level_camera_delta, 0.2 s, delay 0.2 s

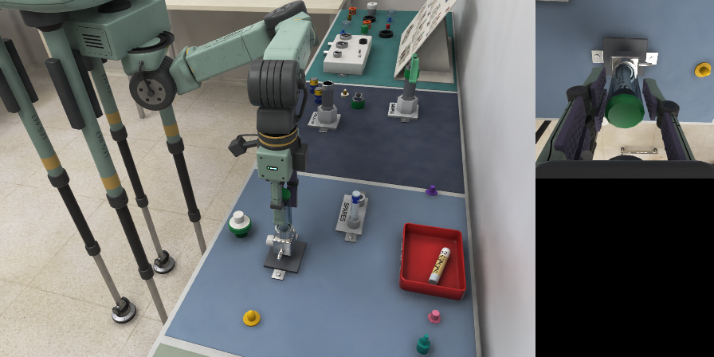R -9 517 564, 0 100 0, -27 0 -96, 40. Camera 654, -4 62 78, 100 7 0

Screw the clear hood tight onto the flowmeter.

R501499500500398500500
